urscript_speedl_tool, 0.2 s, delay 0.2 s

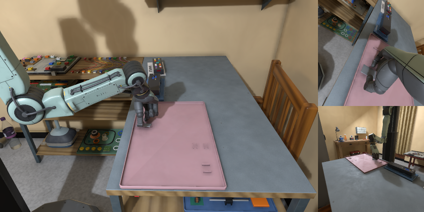R -75 541 743, 0 97 -24, 26 23 94, 18, tips 22 30 129, 23 82 130, 8 52 90, -13 48 80. Camera 1359, -2 52 85, 100 3 0

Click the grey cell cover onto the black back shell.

speedl(in_tool([0.001, 0.004, 0.014, 0.00, 0.00, 0.00]), a=5)
rq_move(217)
set_thumb([0.000, 0.000, 0.000])
set_index([0.000, 0.000, 0.000])
set_middle([0.000, 0.000, 0.000])
set_ring([0.000, 0.000, 0.000])
